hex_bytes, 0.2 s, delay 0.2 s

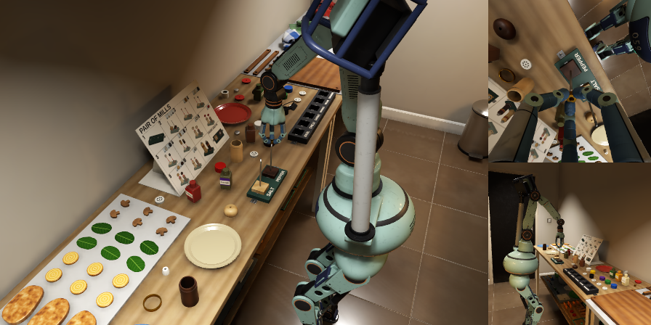R 96 908 1266, 0 100 0, 0 0 -100, 9, tips 0 -9 146, 12 7 146, -13 8 146. Base. Camera 1088, -1 63 78, 100 1 0

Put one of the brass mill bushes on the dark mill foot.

8008007F68018019AAFFF800800800800800800800800800800800800
